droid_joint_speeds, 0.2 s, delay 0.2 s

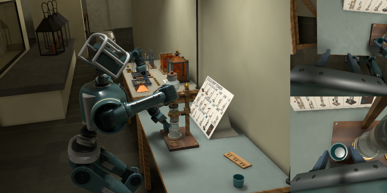R joints 104 -4 -114 111 58 -70 110, 395 95 63, 55 15 -82, 27 -96 1, 65. L joints 133 91 -97 121 102 -108 23, 332 403 269, 25 -3 -97, -16 -99 -1, 52. Torso joints 252. Base. Camera 49 -1575 897, 12 93 -35, 99 -16 -7

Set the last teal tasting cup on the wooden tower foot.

[0.15, 0.08, 0.18, 0.07, 0.20, -0.08, -0.12, 0.41, 0.00, 0.00, 0.00, 0.00, 0.00, 0.00, 0.00, 0.53, 0.000, 0.000, 0.000, 0.00]
